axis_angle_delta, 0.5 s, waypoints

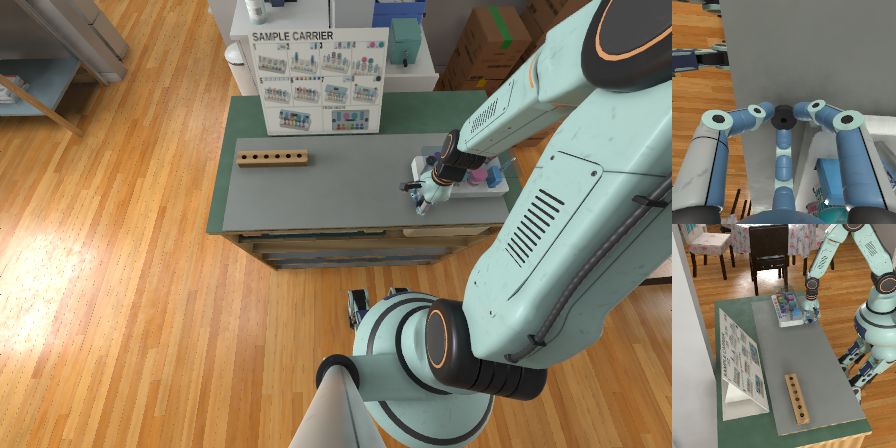R 332 -75 858, 0 0 -100, 89 -45 0, 23, tips 0 -20 146, 17 10 145, -17 9 146. Base. Camera 29 208 1493, 36 -2 -93, -4 -100 0

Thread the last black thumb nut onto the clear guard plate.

position: 0.9 -2.4 7.8; rotation: 0.00 -0.01 1.00 30.0; gripper: 0.8; thumb: 0.0 0.5 -0.2; index: -0.6 -0.4 -0.3; middle: 0.6 -0.3 -0.3
base: 0.0 0.0 0.0
